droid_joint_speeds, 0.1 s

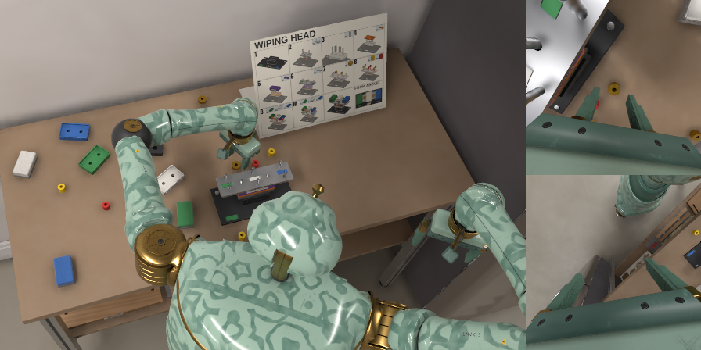R joints 20 134 7 131 164 -91 60, 300 -323 307, 0 0 -100, 0 100 0, 110. L joints 91 40 -96 93 113 -96 54, 516 210 46, 0 0 -100, 47 88 0, 48. Torso joints 321. Base. Camera -357 4 1506, 50 7 -86, 30 -95 9

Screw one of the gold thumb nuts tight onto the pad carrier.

[0.00, 0.00, 0.00, 0.00, 0.00, 0.00, 0.00, 0.00, 0.00, 0.00, 0.00, 0.00, 0.00, 0.00, 0.00, 0.57, 0.000, 0.000, 0.000, 0.00]
